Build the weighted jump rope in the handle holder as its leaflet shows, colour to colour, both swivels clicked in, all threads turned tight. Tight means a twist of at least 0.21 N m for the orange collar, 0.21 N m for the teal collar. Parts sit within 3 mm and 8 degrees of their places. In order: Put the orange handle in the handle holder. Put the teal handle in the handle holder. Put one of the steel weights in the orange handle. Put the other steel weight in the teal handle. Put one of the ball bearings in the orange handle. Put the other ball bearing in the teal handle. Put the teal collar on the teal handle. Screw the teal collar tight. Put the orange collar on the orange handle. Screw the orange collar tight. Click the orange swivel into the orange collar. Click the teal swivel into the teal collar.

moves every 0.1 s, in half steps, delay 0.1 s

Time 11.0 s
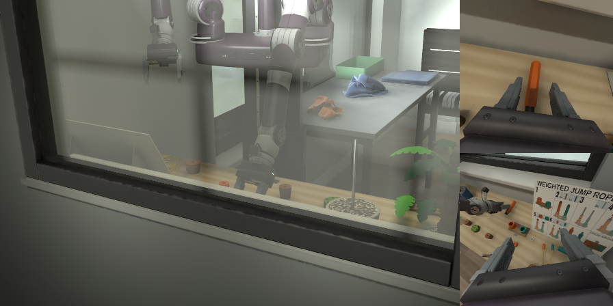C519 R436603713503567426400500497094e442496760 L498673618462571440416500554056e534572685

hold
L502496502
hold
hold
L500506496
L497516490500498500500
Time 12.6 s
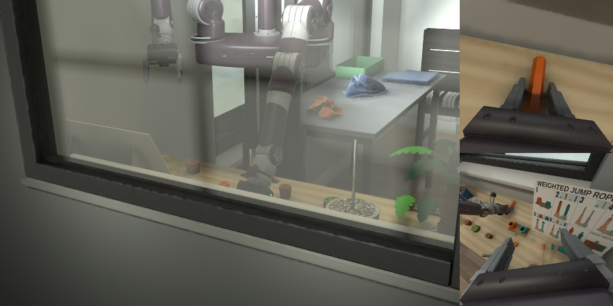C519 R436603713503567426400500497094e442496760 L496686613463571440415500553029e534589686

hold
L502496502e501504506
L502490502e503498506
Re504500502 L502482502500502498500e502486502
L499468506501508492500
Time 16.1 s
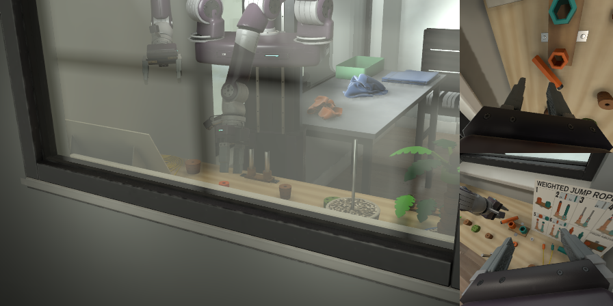C519 R436603713503567426400500496094e443496761 L493659648488593464561535571044e520544696

L536520499528464543500
L534520499528464543500
L532520499528464543500
L532520497528464543500
L531520495528466543500
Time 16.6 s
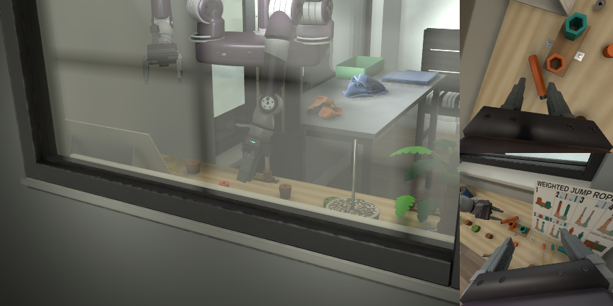C519 R436603713503567426400500497094e443496761 L501665647460589480518529594044e535550686

L532520497530468543500
L532520497530470541500
L530520497527474535500
L526518498522482526500
L520514500513490517500
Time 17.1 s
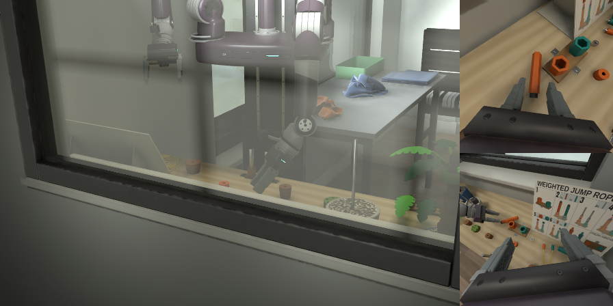C519 R437603713503567426400500497094e443496761 L509671646435575488486504599044e550562678

L516510499505494509500
L508504501502496502500
hold
hold
L496506500500500500500
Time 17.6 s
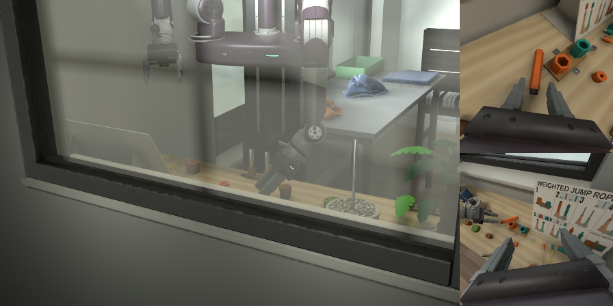C519 R437603713503567426400500497094e443496761 L511672646433573488483500598044e553565677

L490514499
L480522498500498500500
L474530498500496500500
L476534498
L482534498
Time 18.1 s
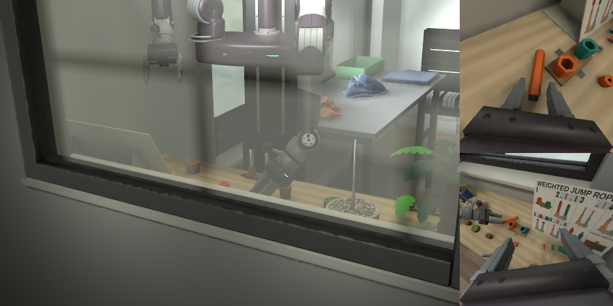C519 R437603713503567426400500497094e443496761 L506680645433573488481500598044e549573678

L490532497500498500500
L496526500
L500518502
L502512502
hold
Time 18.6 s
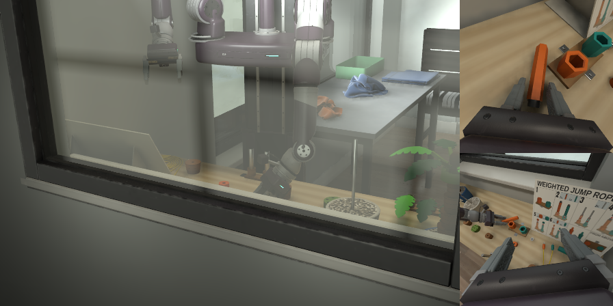C519 R437603713503567426400500497094e443496761 L504687645433573487481499598044e548581680

L502500500498498500472
hold
L502500500500500498500
hold
L502498502
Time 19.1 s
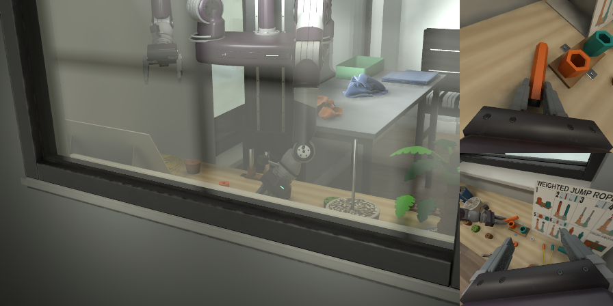C519 R437603713503567426400500497094e443496761 L504687644433573487480500598029e548581680

L502490502
L502482500
L502470496496506498500
L505458490493512491500
L507456487487520483500
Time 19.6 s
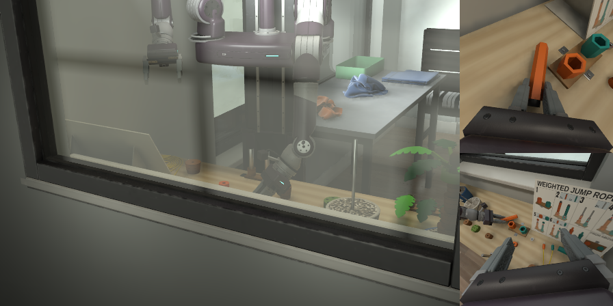C519 R437603713503567426400500497094e443496761 L505681643435575487484504599029e547573678

L510458483482528476500
L512462479477536470500
L514466479473542465500
L516466479471546463500
L516464483471546463500
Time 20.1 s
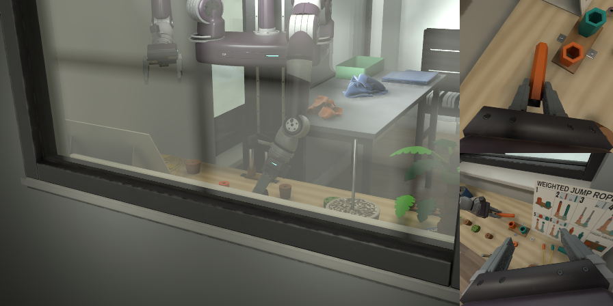C519 R437603713503567426400500497094e443496761 L508671637455588488523525594029e542558677

L515462489471546463500
L514464497471548463500
L513466507473548463500
L511470517475550466500
L506476527479552468500
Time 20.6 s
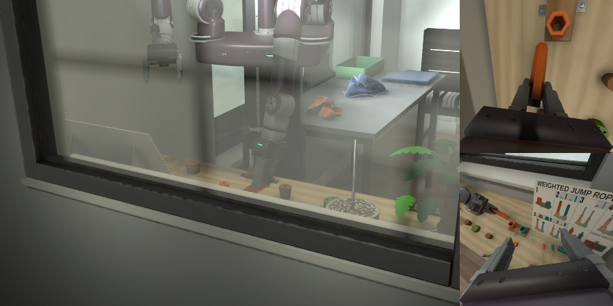C519 R437603713503567426400500497094e443496761 L512662637479595479570530565029e535545680

L501480534481554470500
L499482536479556470500
L497486538478556472500
L492488539480556476500
L490488539480558478500
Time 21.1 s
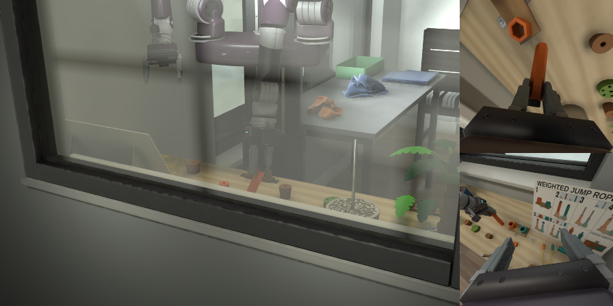C519 R436603713503567426400500497094e443496761 L511658646491594468598514514029e528538688

L487486537480558482500
L483486537479558486500
L481486538477558490500
L479484538476558494500
L472482540478558500500
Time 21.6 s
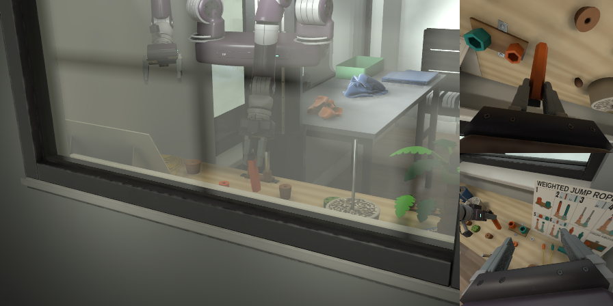C519 R436603713503567426400500497094e443496761 L505654656481587455590498457029e526536697

L468480541479558506500
L466482545481558514500
L465486549484554523500
L469490549488546525500
L478494548494536524500
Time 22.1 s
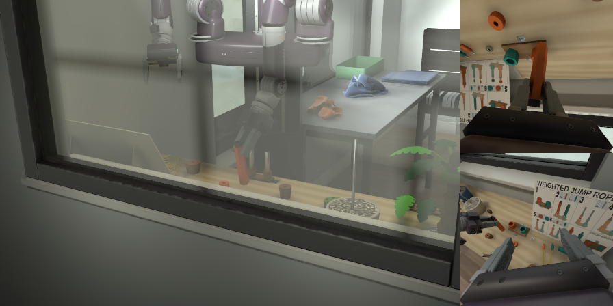C519 R436603713503567426400500497094e443496761 L495650669447574459558497418029e530538700

L485498535496524518500
L494500522499514510500
L499500512
L502500504500500502500
L502500500
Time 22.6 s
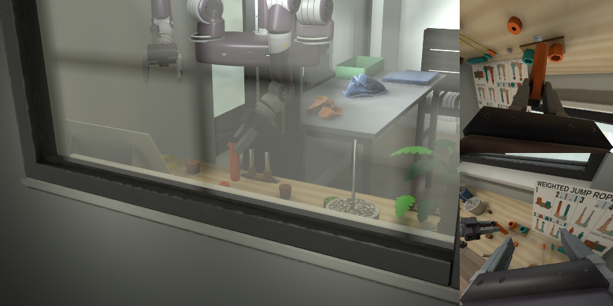C519 R436603713503567426400500497094e443496761 L493650675436568466547500412029e532541699

hold
hold
hold
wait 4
L501498492
L498498480
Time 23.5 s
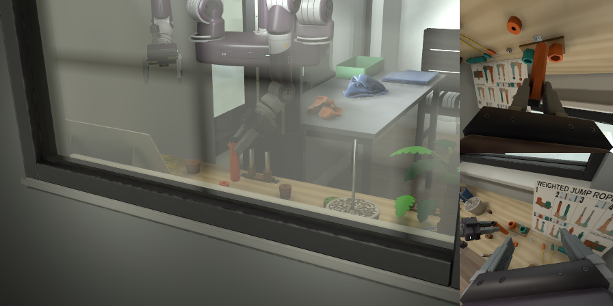C519 R436603713503567426400500497094e443496761 L493650673436568465548500412029e532541698

L491498465
L488496455
L487494447
L487496449498500502500
L489500461
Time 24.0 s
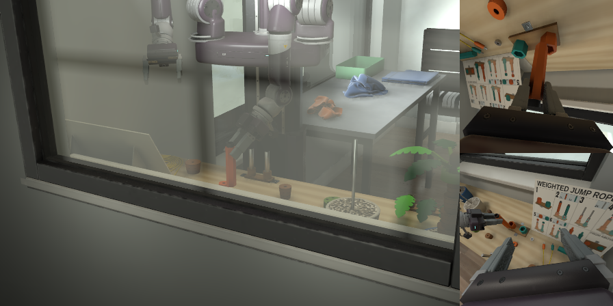C519 R436603713503567426400500497094e443496761 L489650661435568465547500412029e533542693

L494504473
L497512488
L500518500
L502524502
L502528500
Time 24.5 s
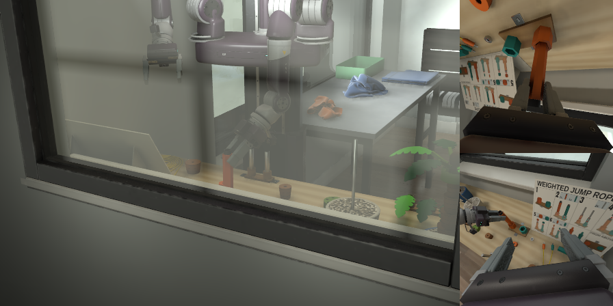C519 R436603713503567426400500497094e443496761 L488654657435568465547500412029e532547691

L502530500
L502528500
L502522500
L502514500
hold
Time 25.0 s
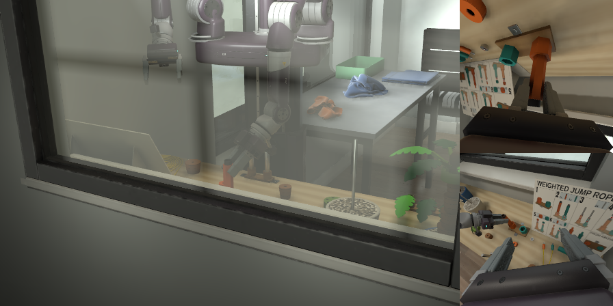C519 R436603713503567426400500497094e443496761 L488662657435568465547500412029e532554691

hold
R498510502502496500460 L502498500500500500517
R492524501504488500460
R480546502506480501460 L506496505
R470566503510472503480 L509490507
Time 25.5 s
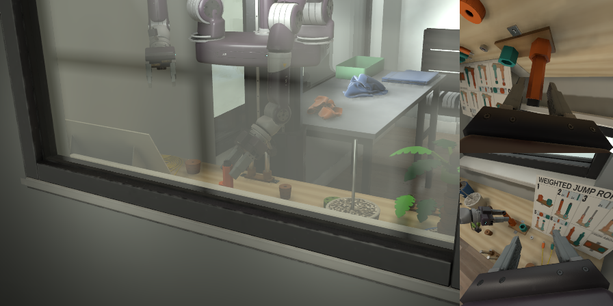C519 R434609713509569428401500488054e436501759 L489661657435568465547500412046e532554691

R463582505512464503500 L519478512
R457594506514460503500 L532468519498500500500
R455598508513458507500 L544456522492506497500e531456513
R455598506513458509500 L554452525489512493500
R455598506513458509500 L564448526479520486500
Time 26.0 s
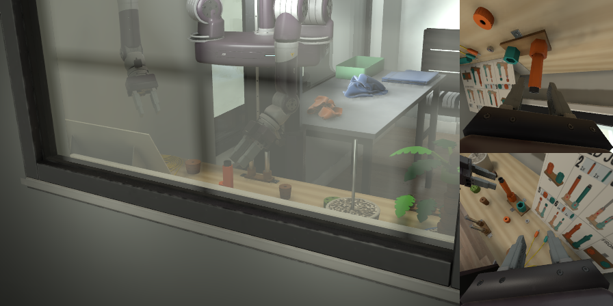C519 R422635713531578445413500451044e415522751 L498652662436568464544494410046e539544693

R453598506513458511500 L568448524470530481500
R453596506513458513500 L572450521464536479500
R453590506511460513500 L576450521460538476500
R455584504509468511500 L578450521456540472500
R460574502507474511500 L580452521454538472500
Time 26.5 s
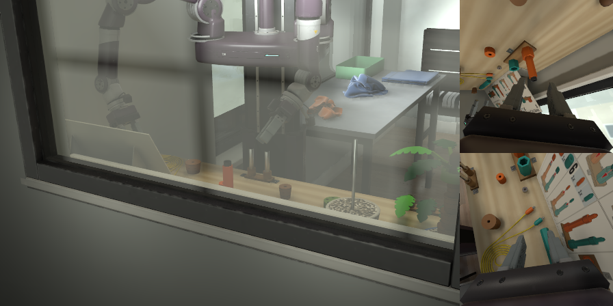C519 R409662715541585468438501422044e405547744 L517637668439569461508456411046e554529699

R468560501503484508500 L584454524456536472500e559456531
R476544500501492506500 L586454524456534470500
R484528501 L589458520457530468500
R492514499 L587462520461526468500
R496504500 L577470519468520473500
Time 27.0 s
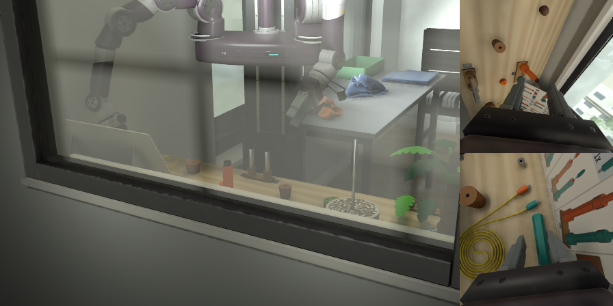C519 R403674715541587473445500416044e403560743 L541625674446568451467428439046e570517711

L565478516476514480500
L547486512485508487500
L530492507493502493500
L514498503
R502498500
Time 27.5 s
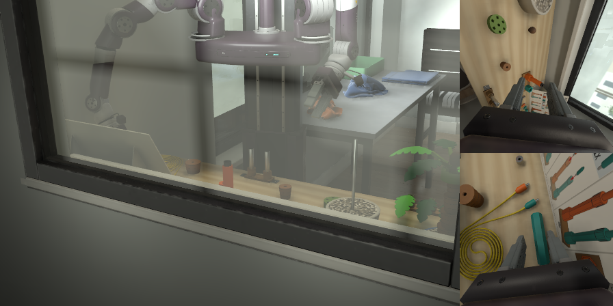C519 R402674715540588473445500417044e403560743 L551622676450567445455425451046e576514717

hold
hold
L504498502
hold
R504496502
hold
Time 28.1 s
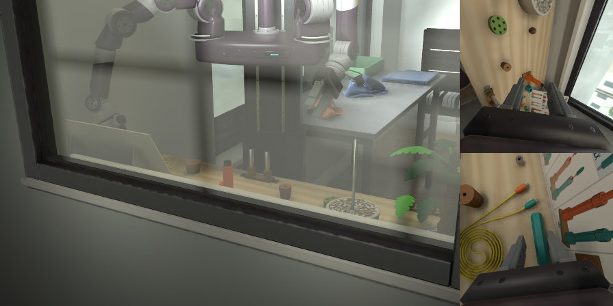C519 R402674715540588473445500417044e404560743 L551622676450567445455426451046e576514717

hold
hold
R500506500
R500516498
R500526498500502500500
R498534498
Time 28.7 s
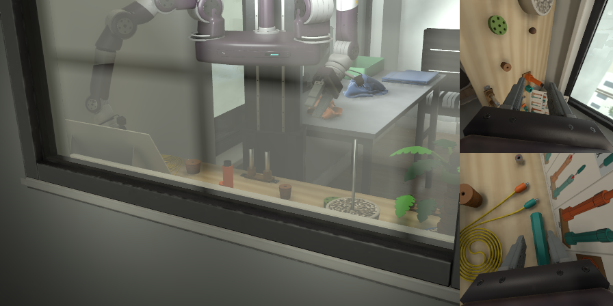C519 R402676714540587473445500417044e404564743 L552622676450567445455426451046e576514717

R500534498
R500530500
R500520500
R502512502
hold
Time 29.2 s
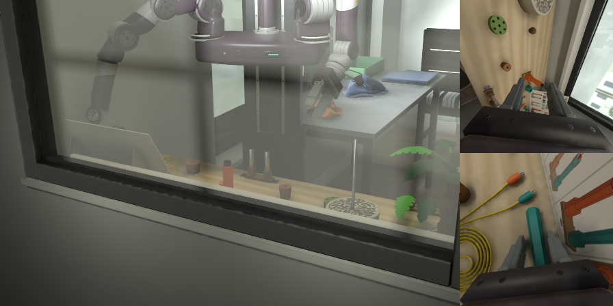C519 R402685714540587473444500417044e405572743 L551622676450567445455426451046e576514717

R502500500498500500472
R502498500
hold
hold
R502496502
R502490502
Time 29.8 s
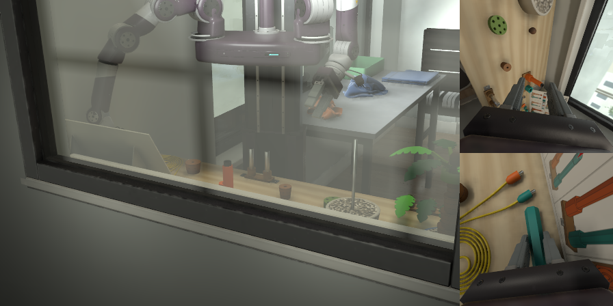C519 R402685714541587472444500417029e405572743 L551622676450567445455426451046e576514717

R504482500502498502500
R508468499503492506500
R516456497505484512500
R527450492508472521500
R537450489510462527500
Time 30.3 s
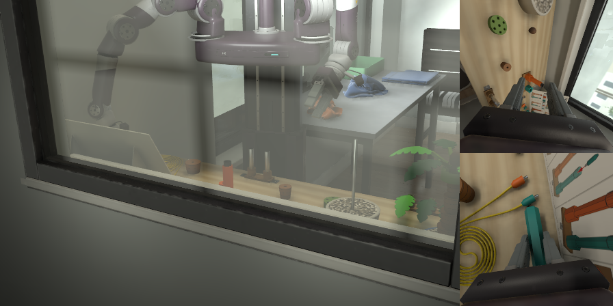C519 R404678713536591478452498412029e407559737 L551622676450567445455426451046e576514717

R543452486509452533500
R548458482507448535500
R550462480505446535500
R548466478501444534500
R548470476497444534500
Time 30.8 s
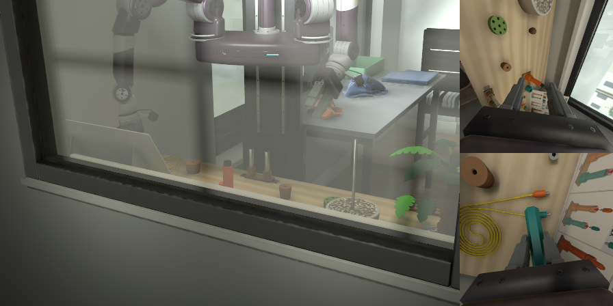C519 R416666708510599495498495400029e424541722 L552622676450567445455426451046e576514717

R550474474495444532500
R553476473493444532500
R555478471489444531500e582482479
R557480467485446529500
R560482463484446527500
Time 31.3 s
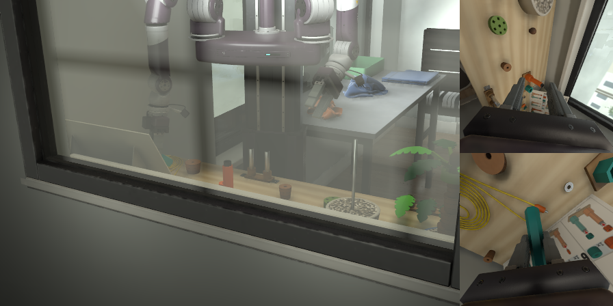C519 R431660700482597486551497414029e447535716 L552622676450567445455426451046e577514717

R562482463480446526500
R566484462474446524500
R570486460468446521500
R572488458464448519500
R574490456462452517500
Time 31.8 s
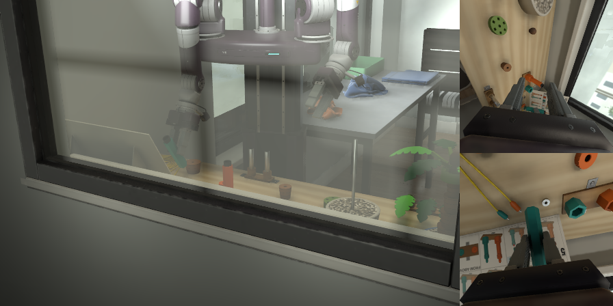C519 R450655688475584452588498452029e466539715 L552622676450567445455426451046e577514717

R576492457459454514500
R576496459457458510500
R576500461457462508500
R567504466463470507500
R557506473474480504500
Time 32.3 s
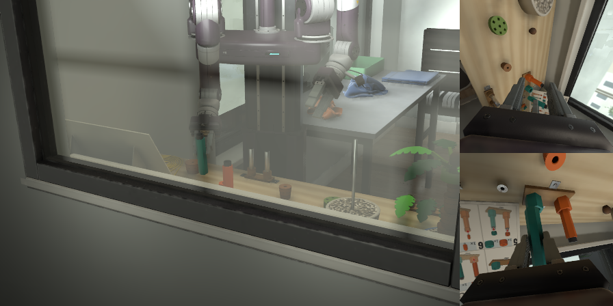C519 R471654676492556418600500490029e477555717 L552622676450567445455426451046e577514717

R538506483486490501500
R521504492
R508502497
hold
R498500502
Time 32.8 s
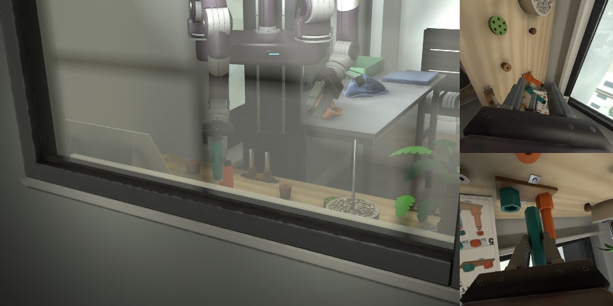C519 R479656672497549413600500497029e482559718 L552622676450567445455426451046e577514717

hold
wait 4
R496498504
hold
R498500502
hold
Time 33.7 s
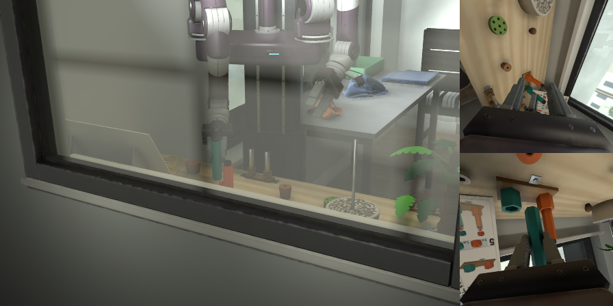C519 R479656673497549413600500497029e481560718 L552622676450567445455426451046e577514717

hold
R490498499
R478500496
R465502491
R453502488500502500500
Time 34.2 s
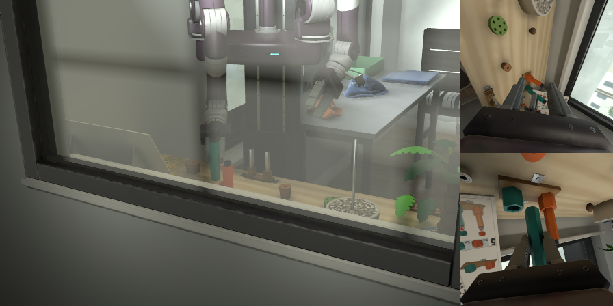C519 R476656671497549413600500497029e476560717 L552622676449567445455426451046e577514717

R457506488
R467510491
R482514496
R494518501
R500524502
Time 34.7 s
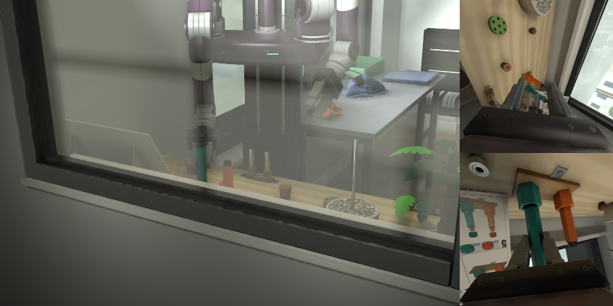C519 R467660668497549413600500496029e469564716 L552622676450567445455426451046e577514717

R500528502
R500530502502500500500
R500530502
R500524502
R500514502
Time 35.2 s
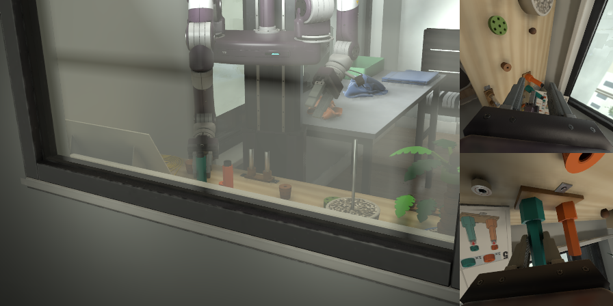C519 R467668668496549413600500496029e469572717 L552622676450567445455426451046e577514717

R500504502
hold
R500500502
hold
R500500502500500500517
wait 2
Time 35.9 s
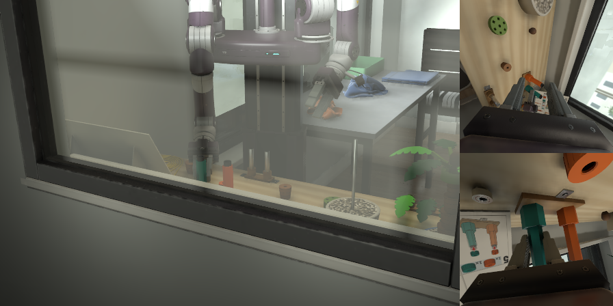C519 R467669669496549413600500496046e469572717 L552622676450567445455426451046e577514717

hold
hold
R499494508
R500490518
R501482532
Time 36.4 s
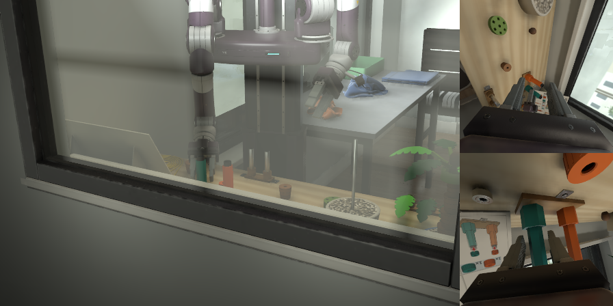C519 R467669669496550413600500496046e469571717 L552622676450567445455426451046e577514717

R504474543502500500500
R511472551510502503500
R519474554520506504496
R530480549534514505500
R538484544544520504500
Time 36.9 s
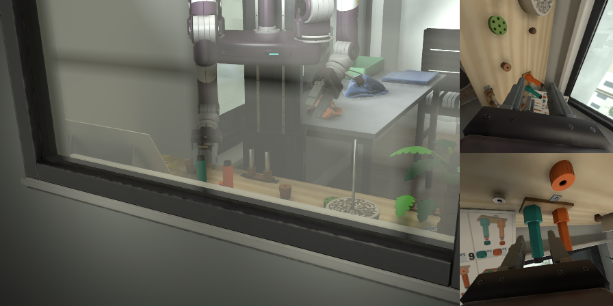C519 R470663682492560420600503492042e478558718 L552622676450567445455426451046e577514717

R545486540548528498500
R549488538551538492500
R549490537548546484500
R545490534540548475500
R544492530535550471500
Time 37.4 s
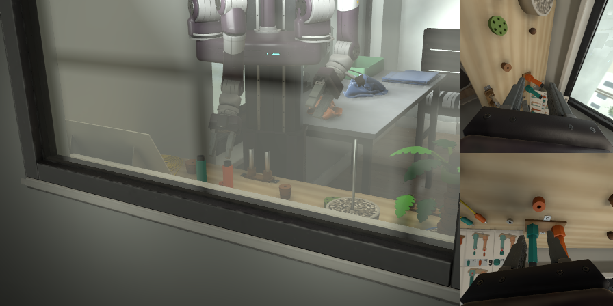C519 R483660692479588458593504462042e495538717 L552622676449567445455426451046e577514717

R544492528533552467500
R542492526531552465500
R540492524529552462500
R540492522528550460500
R540490520526550460500
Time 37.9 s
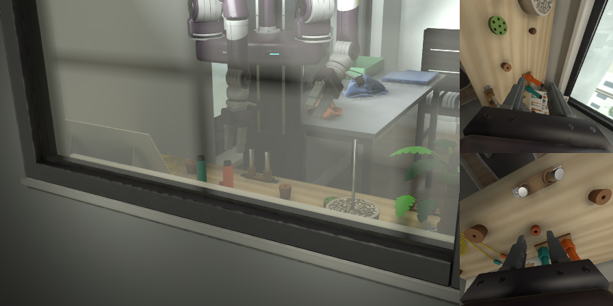C519 R495658699498600492564495423042e491532715 L552622676449567445455426451046e577514717

R540490520524550458500
R539490518522550456500
R539488516520550454500
R541488512516548453500
R541488510510548453500
